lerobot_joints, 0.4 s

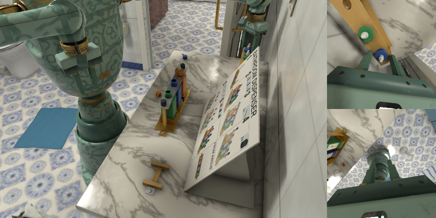R joints 121 52 -102 130 -107 105 -126, 362 -198 221, 0 0 -100, -19 -98 0, 33. L joints 91 50 -81 54 120 -111 -74, 576 475 134, 0 0 -100, -92 40 0, 50. Torso joints 330. Base. Camera 925 -487 638, -50 55 -66, 76 64 -4
{"right_j1.pos": 120.8, "right_j2.pos": 52.3, "right_j3.pos": -101.5, "right_j4.pos": 130.0, "right_j5.pos": -107.4, "right_j6.pos": 104.7, "right_j7.pos": -126.1, "right_grip.pos": 30, "left_j1.pos": 91.2, "left_j2.pos": 50.0, "left_j3.pos": -81.3, "left_j4.pos": 53.6, "left_j5.pos": 120.5, "left_j6.pos": -111.0, "left_j7.pos": -74.2, "left_grip.pos": 45, "t1.pos": 330.0, "forward.pos": 0.0, "left.pos": 0.0, "turn_left.pos": 0.0}

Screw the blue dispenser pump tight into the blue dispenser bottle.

{"right_j1.pos": 120.8, "right_j2.pos": 52.3, "right_j3.pos": -101.5, "right_j4.pos": 130.0, "right_j5.pos": -107.4, "right_j6.pos": 104.7, "right_j7.pos": -126.1, "right_grip.pos": 30, "left_j1.pos": 90.4, "left_j2.pos": 50.0, "left_j3.pos": -81.1, "left_j4.pos": 53.8, "left_j5.pos": 119.7, "left_j6.pos": -109.9, "left_j7.pos": -74.7, "left_grip.pos": 45, "t1.pos": 330.1, "forward.pos": 0.0, "left.pos": 0.0, "turn_left.pos": 0.0}
